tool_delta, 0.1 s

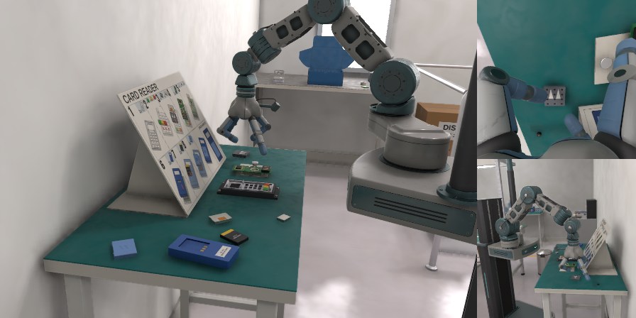R 30 392 1311, 0 100 0, -89 0 -46, 45, tips 0 -32 128, 124 0 138, 0 32 128, -124 0 138. Base. Camera 429, 1 32 95, 100 -3 0

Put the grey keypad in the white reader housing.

R495501506500500460500t500500500i500500500m500500500r500500500 B500500500
